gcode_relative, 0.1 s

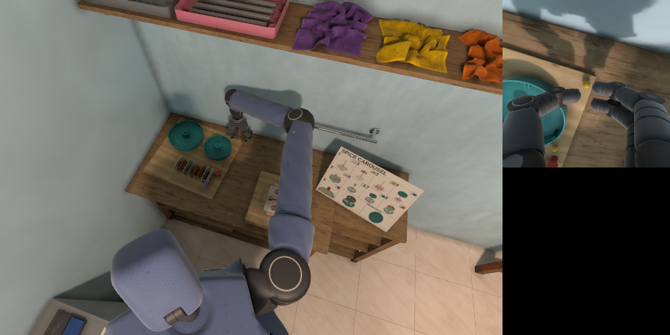R 936 -311 47, -1 -2 -100, -40 -91 2, 16, tips 0 -20 158, 15 18 160, -15 19 160. Base. Camera 25 -134 1371, 46 -13 -88, -27 -96 0

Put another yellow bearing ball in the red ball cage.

G91 G1 X0.1 Y0.3 Z-2.3 A0.0 B-0.4 C-0.4 S16.1
